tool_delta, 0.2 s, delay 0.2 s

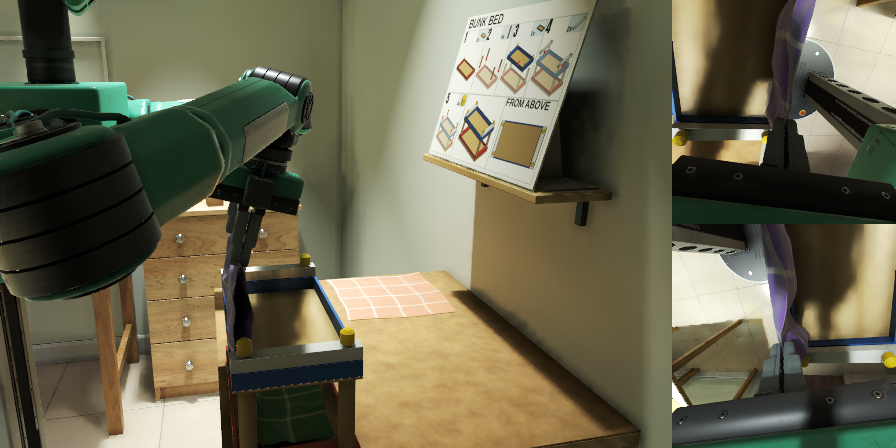R -126 234 696, -25 97 -6, 94 26 21, 2. L -161 236 857, -25 97 -4, -94 -26 -22, 2. Base. Camera 518, 0 26 96, 100 0 0

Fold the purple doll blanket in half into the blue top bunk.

R499513518500500499498 L499488519501502500498 B500500500
